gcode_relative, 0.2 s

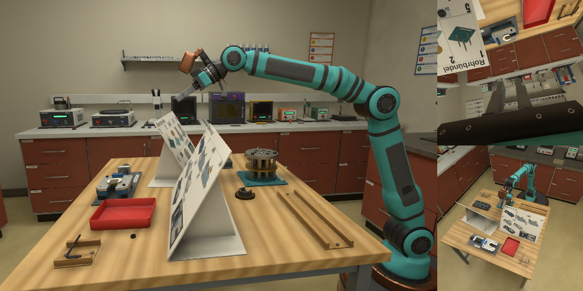R 878 446 1212, 72 39 -57, -48 88 0, 21. Base. Camera 359 1231 1262, 41 -88 -23, -90 -43 0

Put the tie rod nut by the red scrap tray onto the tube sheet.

G91 G1 X0.1 Y0.3 Z-0.2
M100 (base) -27.1 57.2 -3.0
